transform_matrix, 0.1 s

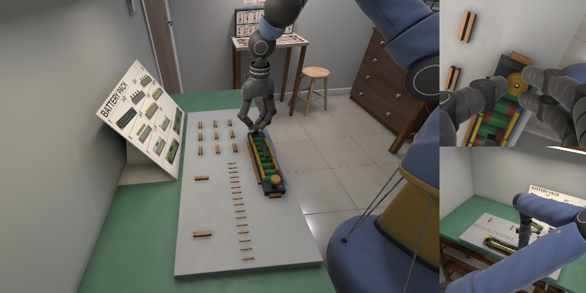R 495 -552 911, 0 -1 -100, -98 18 0, 12, tips 0 -16 176, 15 19 177, -15 18 177. Base. Camera 930 -92 1332, -40 -66 -64, -83 55 -5
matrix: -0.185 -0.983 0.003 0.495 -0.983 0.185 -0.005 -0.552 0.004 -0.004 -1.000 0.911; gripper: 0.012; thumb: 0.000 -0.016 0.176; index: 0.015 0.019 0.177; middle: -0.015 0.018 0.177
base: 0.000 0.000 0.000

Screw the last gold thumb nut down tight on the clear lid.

matrix: -0.573 -0.820 0.000 0.495 -0.820 0.573 -0.005 -0.554 0.004 -0.003 -1.000 0.910; gripper: 0.000; thumb: 0.000 -0.008 0.172; index: 0.015 0.013 0.176; middle: -0.015 0.011 0.175
